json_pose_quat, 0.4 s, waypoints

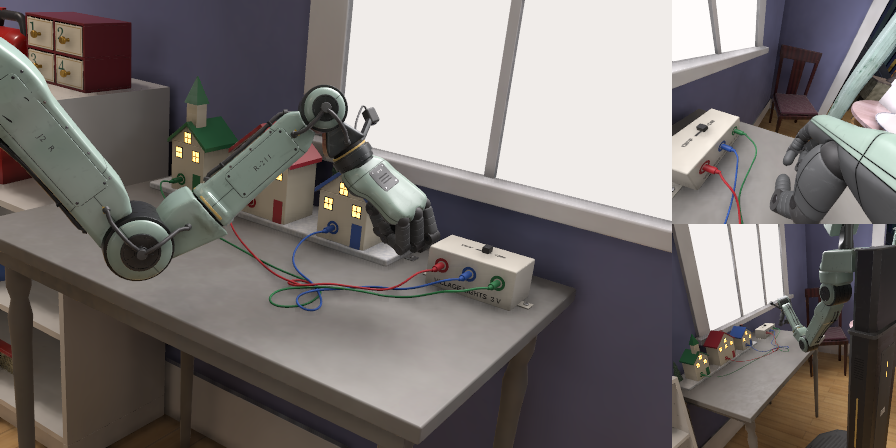R 697 -228 903, 34 12 -93, 21 -98 -5, 7, tips 22 38 128, 24 75 131, 8 52 89, -14 48 79. Base. Camera -141 -1081 1347, 59 73 -33, 79 -60 9
{"arm": {"position": [0.697, -0.228, 0.903], "rotation": [0.045, -0.978, -0.101, -0.179], "gripper": 0.007, "thumb": [0.022, 0.038, 0.128], "index": [0.024, 0.075, 0.131], "middle": [0.008, 0.052, 0.089], "ring": [-0.014, 0.048, 0.079]}, "base": [0.000, 0.000, 0.000]}

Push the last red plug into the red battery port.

{"arm": {"position": [0.694, -0.229, 0.904], "rotation": [0.045, -0.978, -0.100, -0.177], "gripper": 0.006, "thumb": [0.021, 0.038, 0.128], "index": [0.023, 0.075, 0.131], "middle": [0.008, 0.053, 0.089], "ring": [-0.014, 0.048, 0.080]}}
